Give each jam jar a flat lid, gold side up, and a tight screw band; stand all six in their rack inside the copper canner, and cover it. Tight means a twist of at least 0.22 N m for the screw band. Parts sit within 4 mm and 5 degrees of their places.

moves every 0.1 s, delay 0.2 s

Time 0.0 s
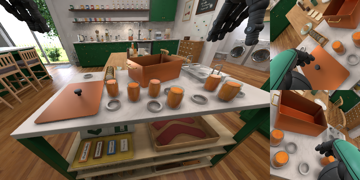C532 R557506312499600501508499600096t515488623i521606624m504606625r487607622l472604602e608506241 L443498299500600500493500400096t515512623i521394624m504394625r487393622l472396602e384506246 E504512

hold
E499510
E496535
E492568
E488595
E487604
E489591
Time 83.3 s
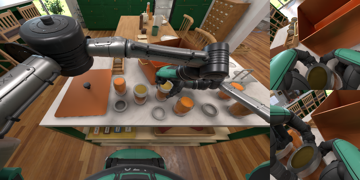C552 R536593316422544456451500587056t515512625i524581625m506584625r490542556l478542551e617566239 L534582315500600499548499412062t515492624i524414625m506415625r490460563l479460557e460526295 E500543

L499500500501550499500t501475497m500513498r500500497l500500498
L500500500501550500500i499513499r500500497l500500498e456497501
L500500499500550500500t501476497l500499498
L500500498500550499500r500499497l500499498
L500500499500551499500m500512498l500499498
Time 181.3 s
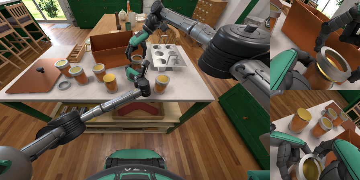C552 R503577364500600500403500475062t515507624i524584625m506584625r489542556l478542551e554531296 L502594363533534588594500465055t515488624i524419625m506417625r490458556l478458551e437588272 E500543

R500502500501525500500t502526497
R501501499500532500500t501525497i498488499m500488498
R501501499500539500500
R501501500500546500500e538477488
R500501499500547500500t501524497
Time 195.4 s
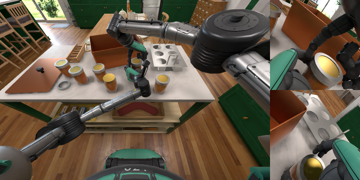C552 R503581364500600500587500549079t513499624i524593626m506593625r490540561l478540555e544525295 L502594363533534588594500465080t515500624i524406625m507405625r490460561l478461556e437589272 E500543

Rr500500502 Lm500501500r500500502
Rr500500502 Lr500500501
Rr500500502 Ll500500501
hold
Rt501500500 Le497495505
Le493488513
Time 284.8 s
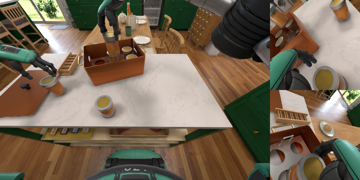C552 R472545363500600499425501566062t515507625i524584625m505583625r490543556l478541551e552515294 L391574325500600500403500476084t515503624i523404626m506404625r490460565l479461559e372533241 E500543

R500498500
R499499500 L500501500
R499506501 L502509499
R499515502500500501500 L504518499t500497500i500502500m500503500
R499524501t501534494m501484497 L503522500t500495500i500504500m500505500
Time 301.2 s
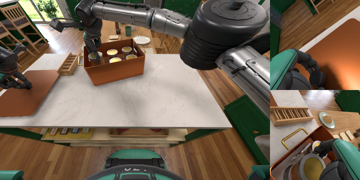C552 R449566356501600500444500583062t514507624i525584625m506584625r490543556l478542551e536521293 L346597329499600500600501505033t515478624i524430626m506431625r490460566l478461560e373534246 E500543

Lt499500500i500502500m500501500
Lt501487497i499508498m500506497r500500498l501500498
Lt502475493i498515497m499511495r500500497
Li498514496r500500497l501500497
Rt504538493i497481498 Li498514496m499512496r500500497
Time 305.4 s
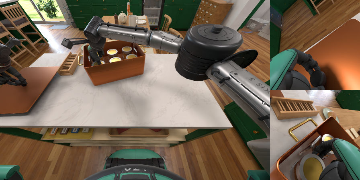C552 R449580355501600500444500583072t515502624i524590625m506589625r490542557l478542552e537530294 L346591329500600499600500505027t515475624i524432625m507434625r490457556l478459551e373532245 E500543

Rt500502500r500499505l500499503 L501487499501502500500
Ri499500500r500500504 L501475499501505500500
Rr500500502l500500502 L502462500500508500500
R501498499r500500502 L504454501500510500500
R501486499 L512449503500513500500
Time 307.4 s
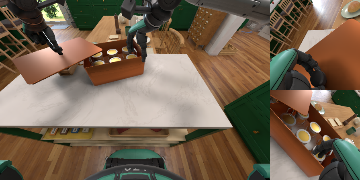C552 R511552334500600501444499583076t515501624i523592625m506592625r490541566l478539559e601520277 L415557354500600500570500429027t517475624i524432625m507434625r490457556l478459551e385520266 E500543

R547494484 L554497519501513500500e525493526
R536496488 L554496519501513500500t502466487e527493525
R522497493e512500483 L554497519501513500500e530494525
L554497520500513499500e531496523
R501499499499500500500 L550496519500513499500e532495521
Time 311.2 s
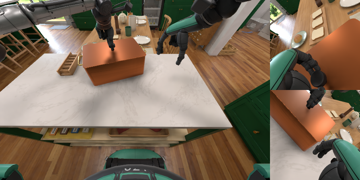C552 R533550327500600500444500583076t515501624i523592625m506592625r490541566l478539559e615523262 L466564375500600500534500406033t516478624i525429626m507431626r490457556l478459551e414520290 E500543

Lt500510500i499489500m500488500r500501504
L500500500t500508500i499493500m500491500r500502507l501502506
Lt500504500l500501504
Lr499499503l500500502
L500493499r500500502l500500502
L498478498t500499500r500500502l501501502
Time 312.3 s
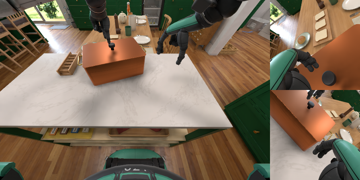C552 R533550327500600500444500583076t515501624i523592625m506592625r490541566l478539559e615523261 L458548369500600500534500406052t515487625i524420626m507420626r490460566l479461560e407514285 E500543

L472480478
L481486486
L491493494
L498498498
hold
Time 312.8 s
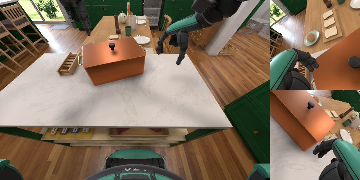C552 R533550327500600500444500583076t515501624i523592625m506592625r490541566l478539559e615523262 L446539361500600500534500406052t515487625i524420626m507420626r490460566l479461560e397512277 E500543

hold
hold
hold
hold
hold
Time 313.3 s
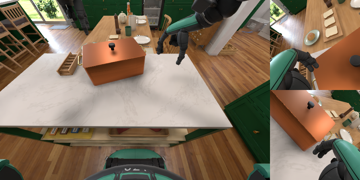C552 R533550327500600500444500583076t515501624i523592625m506592625r490541566l478539559e615523262 L446539360500600500534500406052t515487625i524420626m507420626r490460566l479461560e397512277 E500543

hold
hold
hold
hold
hold
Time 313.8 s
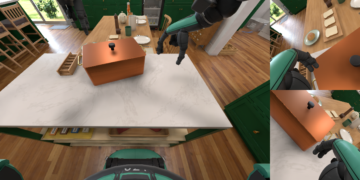C552 R533550327500600500444500583076t515501624i523592625m506592625r490541566l478539559e615523262 L446539360500600499534499406052t515487625i524420626m507420626r490460566l479461560e397512277 E500543

done
